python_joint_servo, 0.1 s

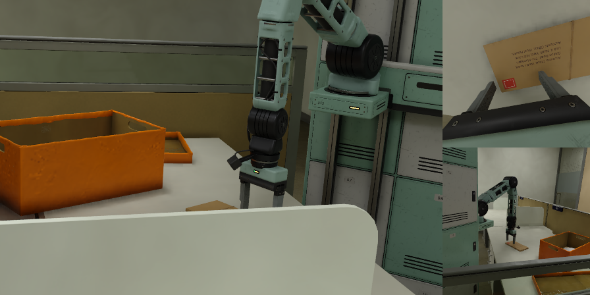R joints 14 53 0 127 -10 0 15, 580 -209 38, 1 0 -100, -33 -94 0, 90. Torso joints 729. Camera 2017 366 596, -87 -42 -25, -45 89 7
arm.servo_j([0.243, 0.919, 0.002, 2.212, -0.169, 0.003, 0.263])
arm.gripper.move(0.090)
torso.move(0.729)

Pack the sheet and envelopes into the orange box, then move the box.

arm.servo_j([0.262, 0.920, 0.003, 2.209, -0.178, 0.005, 0.254])
